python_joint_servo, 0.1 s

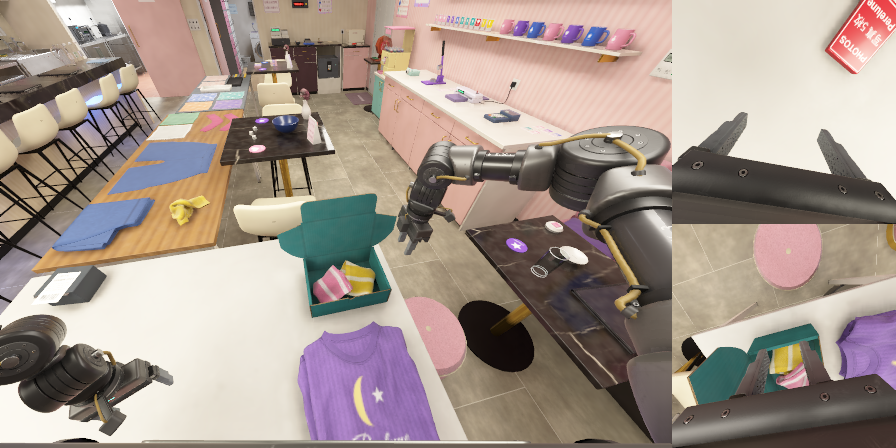R joints 98 25 -115 85 -66 11 51, 580 -215 216, -1 6 -100, -99 -16 0, 43. L joints 73 85 -119 134 -54 -31 -15, 217 451 103, 0 0 -100, -58 81 0, 98. Torso joints 838. Base. Head 0 45. Camera 132 0 756, 71 0 -71, 0 -100 0
right.servo_j([1.702, 0.431, -2.001, 1.478, -1.155, 0.193, 0.893])
right.gripper.move(0.043)
left.servo_j([1.275, 1.480, -2.085, 2.335, -0.942, -0.547, -0.266])
left.gripper.move(0.098)
torso.move(0.838)
base.move(0.000, 0.000, 0.000)
head.move(0.001, 0.785)

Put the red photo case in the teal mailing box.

right.servo_j([1.722, 0.431, -2.026, 1.483, -1.145, 0.210, 0.889])
left.servo_j([1.190, 1.577, -2.157, 2.359, -0.774, -0.622, -0.575])
torso.move(0.837)
head.move(0.002, 0.785)
